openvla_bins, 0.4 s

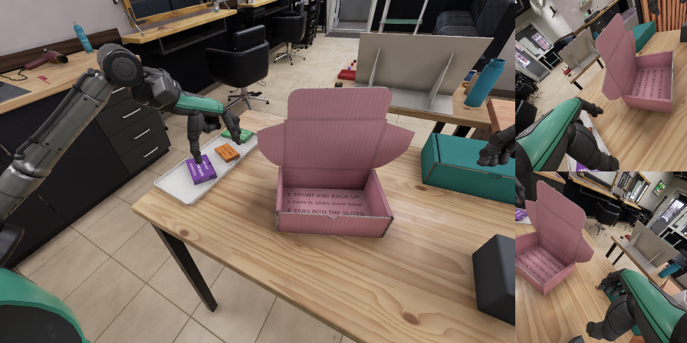R 384 6 344, -11 74 66, -7 -67 74, 62, tips 15 8 124, 21 85 125, 4 86 125, -13 86 121, -27 88 109. L -85 -51 487, 14 77 63, -76 49 -43, 84, tips 15 2 124, 23 -96 127, 6 -97 125, -10 -40 66, -21 -39 60. Base. Head 22 33. Camera 435, -7 -74 -67

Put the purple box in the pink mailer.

128 128 128 128 128 128 166 128 128 128 128 128 128 128 128 128 128 128 128 128 128 128 81 107 178 138 147 156 223 128 131 128 128 131 128 128 128 128 127 128 128 129 128 128 128 128 128 128 128
